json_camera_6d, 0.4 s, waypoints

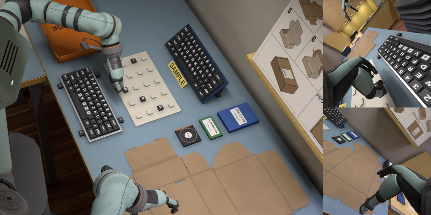R -23 251 1297, -7 59 80, 96 -17 21, 81, tips 13 -10 103, 18 89 104, 3 90 105. L -149 -66 1728, -7 60 80, -43 -74 52, 12, tips 14 -22 91, 14 -56 91, 6 -37 62. Base. Camera 1393, 7 -59 -80
{"right": {"position": [-0.023, 0.251, 1.297], "rotation": [-0.259, -0.787, 0.559, 0.963, -0.166, 0.212], "gripper": 0.081, "thumb": [0.013, -0.010, 0.103], "index": [0.018, 0.089, 0.104], "middle": [0.003, 0.090, 0.105]}, "left": {"position": [-0.149, -0.066, 1.728], "rotation": [-0.903, 0.305, -0.303, -0.425, -0.740, 0.521], "gripper": 0.012, "thumb": [0.014, -0.022, 0.091], "index": [0.014, -0.056, 0.091], "middle": [0.006, -0.037, 0.062]}, "base": [0.000, 0.000, 0.000]}

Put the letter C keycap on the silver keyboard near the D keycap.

{"right": {"position": [-0.023, 0.251, 1.297], "rotation": [-0.259, -0.788, 0.559, 0.963, -0.166, 0.212], "gripper": 0.081, "thumb": [0.013, -0.010, 0.103], "index": [0.018, 0.089, 0.104], "middle": [0.003, 0.090, 0.105]}, "left": {"position": [-0.098, -0.156, 1.806], "rotation": [-0.902, 0.309, -0.301, -0.426, -0.743, 0.516], "gripper": 0.012, "thumb": [0.015, -0.022, 0.090], "index": [0.014, -0.056, 0.091], "middle": [0.006, -0.037, 0.062]}, "base": [0.000, 0.000, 0.000]}
